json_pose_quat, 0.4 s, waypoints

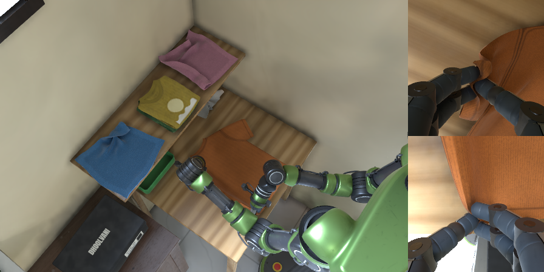R 347 167 850, -3 10 -99, 29 -95 -11, 0, tips 0 -6 145, 12 4 147, -12 4 147. L 581 290 892, -3 10 -99, 56 -82 -10, 0, tips 0 7 146, 12 -5 147, -12 -5 148. Base. Camera 60 567 2493, 37 -24 -90, -61 -79 -4
{"right": {"position": [0.347, 0.167, 0.850], "rotation": [0.053, -0.988, -0.148, 0.006], "gripper": 0.000, "thumb": [0.000, -0.006, 0.145], "index": [0.012, 0.004, 0.147], "middle": [-0.012, 0.004, 0.147]}, "left": {"position": [0.581, 0.290, 0.892], "rotation": [0.054, -0.954, -0.294, 0.000], "gripper": 0.000, "thumb": [0.000, 0.007, 0.146], "index": [0.012, -0.005, 0.147], "middle": [-0.012, -0.005, 0.148]}, "base": [0.000, 0.000, 0.000]}

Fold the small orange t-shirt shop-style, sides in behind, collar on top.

{"right": {"position": [0.352, 0.151, 0.860], "rotation": [0.104, -0.984, -0.147, 0.016], "thumb": [0.000, 0.025, 0.124], "index": [0.012, -0.022, 0.131], "middle": [-0.012, -0.023, 0.131]}, "left": {"position": [0.593, 0.246, 0.921], "rotation": [0.106, -0.968, -0.225, 0.010], "thumb": [0.000, -0.026, 0.124], "index": [0.012, 0.020, 0.132], "middle": [-0.012, 0.023, 0.131]}}
